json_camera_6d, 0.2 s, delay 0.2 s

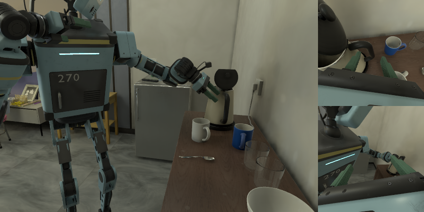R -287 -254 687, 44 -20 88, 85 -23 -48, 110. L 274 -48 963, 76 65 10, -37 54 -76, 58. Camera 440, 2 -95 -30
{"right": {"position": [-0.287, -0.254, 0.687], "rotation": [-0.299, -0.952, -0.065, 0.847, -0.233, -0.478], "gripper": 0.110}, "left": {"position": [0.274, -0.048, 0.963], "rotation": [0.544, -0.538, -0.644, -0.365, 0.539, -0.759], "gripper": 0.058}}

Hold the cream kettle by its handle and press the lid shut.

{"right": {"position": [-0.287, -0.254, 0.687], "rotation": [-0.299, -0.952, -0.065, 0.847, -0.234, -0.478], "gripper": 0.110}, "left": {"position": [0.283, -0.034, 0.963], "rotation": [0.578, -0.519, -0.630, -0.313, 0.572, -0.758], "gripper": 0.058}}
